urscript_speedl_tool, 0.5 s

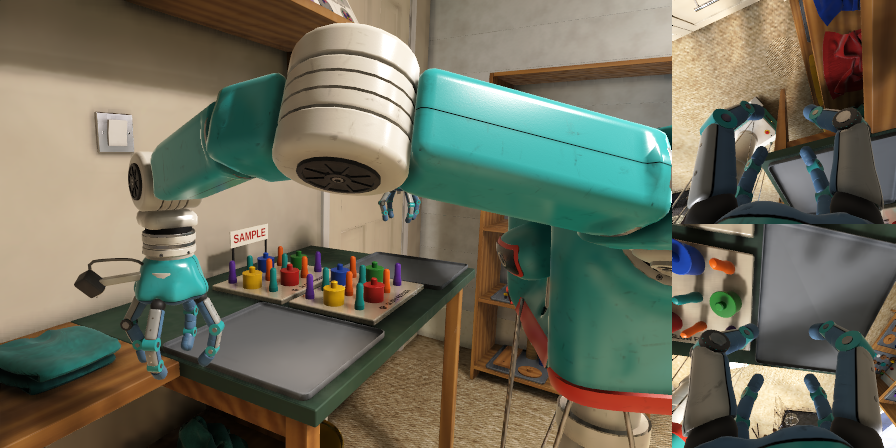R 182 185 1254, 0 100 0, 92 0 40, 74, tips 0 -44 123, 44 0 123, 0 44 123, -44 0 123. L -196 252 518, 0 100 0, -100 0 8, 60, tips 0 37 123, 37 0 123, 0 -37 123, -37 0 123. Base. Camera 363, 0 16 99, 100 -1 0

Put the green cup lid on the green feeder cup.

halt
